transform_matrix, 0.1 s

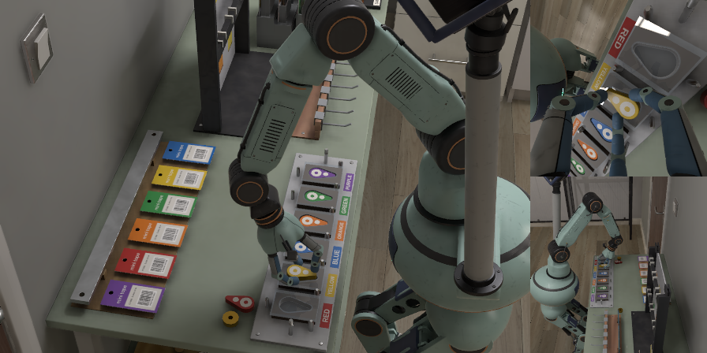R 231 179 847, -42 0 -91, 91 1 -42, 37, tips 0 -27 146, 23 12 147, -24 12 146. Base. Camera 87 1254 2121, 15 -71 -68, -98 -20 0
matrix: -0.012 0.906 -0.423 0.231 1.000 0.014 0.002 0.179 0.007 -0.423 -0.906 0.847; gripper: 0.037; thumb: 0.000 -0.027 0.146; index: 0.023 0.012 0.147; middle: -0.024 0.012 0.146
base: 0.000 0.000 0.000

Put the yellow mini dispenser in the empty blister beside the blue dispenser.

gripper: 0.046; thumb: 0.000 -0.030 0.146; index: 0.026 0.015 0.146; middle: -0.026 0.015 0.146
